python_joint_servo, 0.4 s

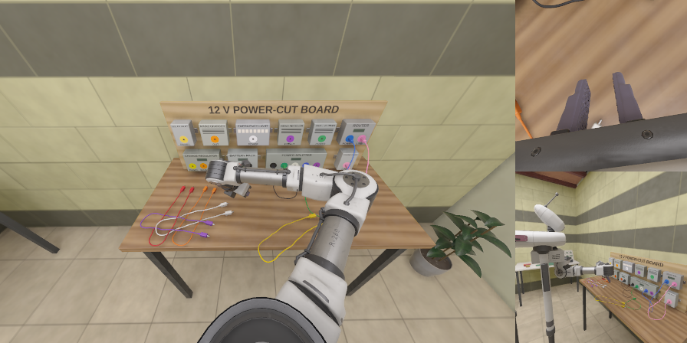R joints 39 94 -95 119 61 -94 109, 743 91 903, 46 -24 -85, -48 -88 -1, 27. Torso joints 633. Base. Camera 255 5 1434, 76 4 -65, 6 -100 0
arm.servo_j([0.684, 1.633, -1.661, 2.074, 1.062, -1.634, 1.905])
arm.gripper.move(0.027)
torso.move(0.633)
base.move(0.000, 0.000, 0.000)

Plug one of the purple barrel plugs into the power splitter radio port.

arm.servo_j([0.461, 1.692, -1.712, 1.979, 1.231, -1.755, 2.315])
